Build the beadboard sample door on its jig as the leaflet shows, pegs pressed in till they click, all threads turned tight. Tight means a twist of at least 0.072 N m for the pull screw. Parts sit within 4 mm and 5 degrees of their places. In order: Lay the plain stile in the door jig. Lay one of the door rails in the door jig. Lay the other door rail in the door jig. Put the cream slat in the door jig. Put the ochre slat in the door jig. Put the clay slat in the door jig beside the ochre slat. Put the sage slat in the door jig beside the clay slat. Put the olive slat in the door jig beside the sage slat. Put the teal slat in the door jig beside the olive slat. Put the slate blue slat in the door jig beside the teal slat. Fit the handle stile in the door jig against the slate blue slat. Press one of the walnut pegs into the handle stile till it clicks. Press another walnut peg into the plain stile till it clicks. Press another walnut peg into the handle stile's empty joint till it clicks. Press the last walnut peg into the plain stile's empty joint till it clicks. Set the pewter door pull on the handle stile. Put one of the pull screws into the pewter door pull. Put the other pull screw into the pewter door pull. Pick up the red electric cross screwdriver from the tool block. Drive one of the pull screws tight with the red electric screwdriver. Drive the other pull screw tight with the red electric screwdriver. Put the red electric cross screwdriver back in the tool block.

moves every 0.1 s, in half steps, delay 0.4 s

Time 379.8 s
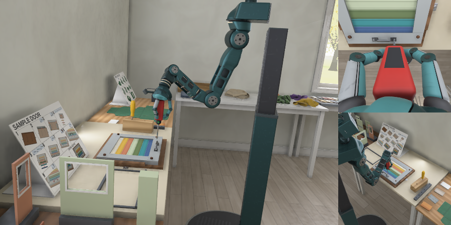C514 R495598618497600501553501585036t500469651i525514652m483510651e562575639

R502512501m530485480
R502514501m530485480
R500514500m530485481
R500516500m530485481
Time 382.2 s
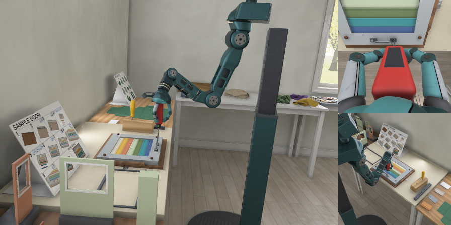C514 R495603619498600501553500585036t500469651i525514652m483510651e563575639

R502514501m530486481
Rm530486481
Rm530486481
R503514500m530486481
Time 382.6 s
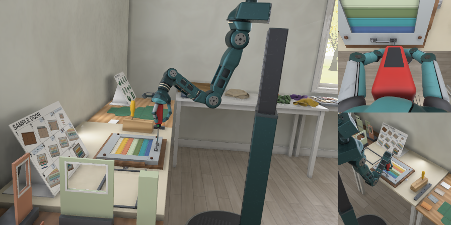C514 R495603619498600501553500585036t500469651i525514652m483510651e563575639

Rm530486481
Rm530486481
Rm530486481
Rm530486481
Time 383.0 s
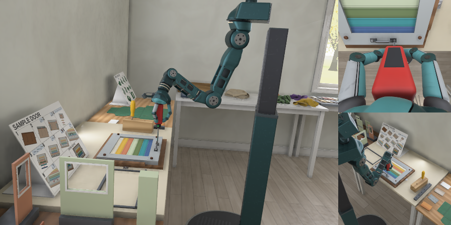C514 R495603619498600501553500585036t500469651i525514652m483510651e563575639

Ri462479474m530486481
Ri462479474m530486481
Ri462479474m530486481
Ri462479474m530486481
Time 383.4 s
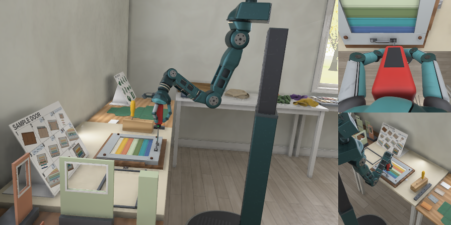C514 R495603619498600501553500585036t500469651i525514652m483510651e564575639

Ri462479474m530486481
Ri462479474m530486481
Ri462479474m530486481
R500514500i462479474m530486481
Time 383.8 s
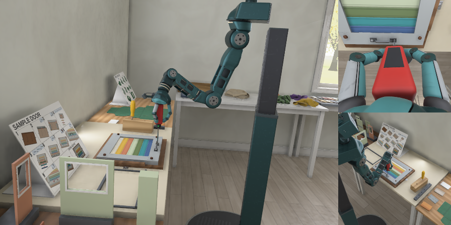C514 R495603619498600501552500586036t500470651i525515652m483510651e564575639

Ri462479474m530486481
Ri462479474m530486481
Ri462479474m530486481
Ri462479474m530487481
Ri462479474m530487482
Ri462479474m530487482
Ri462479474m530487482
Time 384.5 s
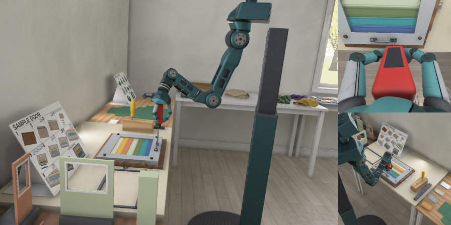C514 R495603619498600501551500586036t500469651i525514652m483510651e563575639

Ri462479474m530487482
Ri462479474m530487482
Ri462479474m530487482
Ri462479474m530487482
R502514501500502497500i462479474m530487482
R502512501500500497500i462479474m530487482
R502510501501496498500i462479474m530487482
R502508501500494500500i462479474m530487482
R503502500500490500500i462479474m530487482
R502498501500488500500i462479474m530487482
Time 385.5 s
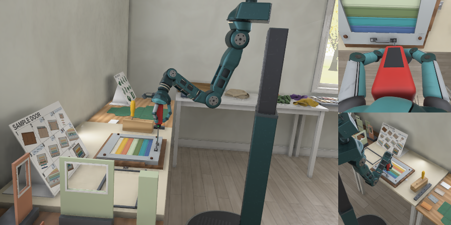C514 R495603619498600500551501586036t500469651i525514652m483510651e563575639

R500488500499490502500i462479474m530487481
R499476502499492502500i462479474m530487481
R498466509i462479474m530487481
R494464522i462479474m531487481
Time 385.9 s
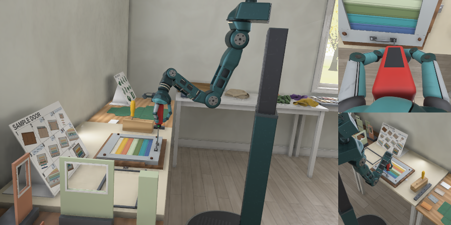C514 R495603619498600501545500589036t500469651i525514652m483510651e563575639

R486466546500504497500i462479474m531487481
R476472570500506497500i462479474m531487481
R468480597500510497500i462479474m531487481
R464484617500512497500i462479474m531487481
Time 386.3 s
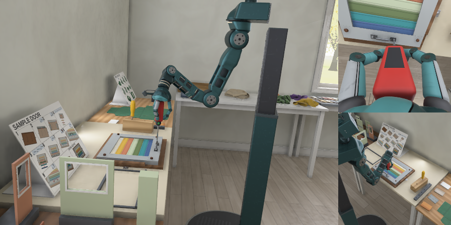C514 R495599620497600500541501591036t500469651i525514652m483510651e561574639

R460486627501512498500i462479474m531487481
R460486627501510498500i462479474m531487481
R460488627501512498500i462479474m531487481
R460488627502512501500i462479474m531487481
